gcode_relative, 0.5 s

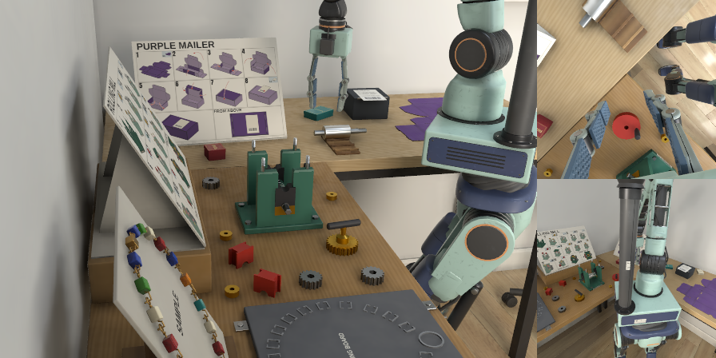R 384 -13 173, 0 0 -100, -99 -13 0, 58. Base. Camera -116 1446 633, 37 -83 -41, -91 -42 3

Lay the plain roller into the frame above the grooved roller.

G91 G1 X16.5 Y-113.6 Z-39.1 A0.1 B-0.5 C-36.1 S58.3
